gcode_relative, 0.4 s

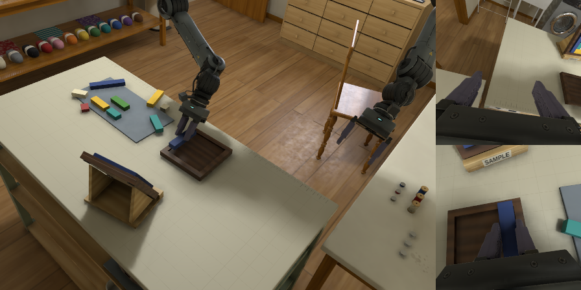R 338 -156 72, 57 -21 -80, -34 -94 0, 28. L 387 403 252, 68 -36 -64, -36 -92 13, 94. Base. Camera 1255 179 939, -72 -16 -68, -30 95 10

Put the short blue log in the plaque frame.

T1 G91 G1 X1.0 Y0.8 Z-21.8 A0.2 B-0.2 C-0.4 S0.0
